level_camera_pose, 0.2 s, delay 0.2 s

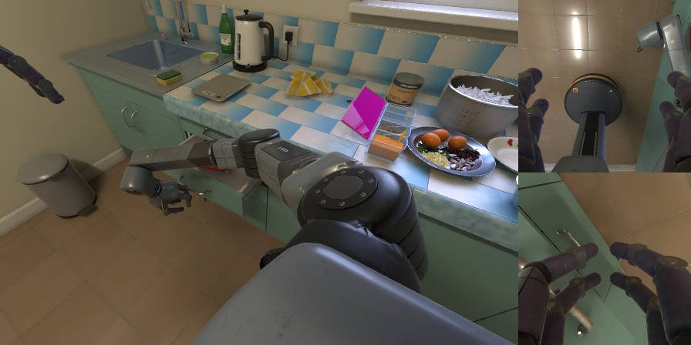R -322 761 572, 24 90 37, -86 37 -35, 14, tips 22 -16 176, 22 16 176, -22 16 176, -22 -14 175. L -419 179 302, 0 100 0, 54 0 84, 151, tips 22 88 176, 22 -88 176, -22 -88 176, -22 88 176. Camera 747, 0 71 70, 100 0 0
R420690393524590537414537465014t500500500i500500500m500500500r500500500 L395545325500600500554500584151t500500500i500500500m500500500r500500500

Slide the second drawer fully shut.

R434690415524590537414537465014r500491502 L395545326500600500554500584151
